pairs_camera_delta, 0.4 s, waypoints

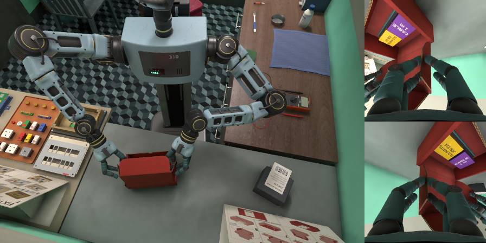R -246 190 901, 45 80 40, 77 -57 29, 0, tips 20 -6 131, 19 9 131, -19 9 131, -19 -25 131. L -31 179 900, -37 84 41, 81 50 -30, 0, tips 20 5 131, 19 -10 131, -19 -8 131, -19 25 131. Base. Camera 1834, -3 -47 -88

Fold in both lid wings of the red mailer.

R: position x=-2 y=+0 z=+0 rotation rx=+0.0 ry=-1.0 rz=-2.0 thumb thumb_x=+0 thumb_y=+8 thumb_z=-4 index index_x=+0 index_y=-12 index_z=-5 middle middle_x=+0 middle_y=+0 middle_z=+0 ring ring_x=+0 ring_y=+0 ring_z=+0 | L: position x=+2 y=+0 z=-1 rotation rx=+0.1 ry=+0.9 rz=+2.1 thumb thumb_x=-1 thumb_y=-7 thumb_z=-3 index index_x=+0 index_y=+11 index_z=-6 middle middle_x=+0 middle_y=+0 middle_z=+0 ring ring_x=+0 ring_y=+0 ring_z=+0
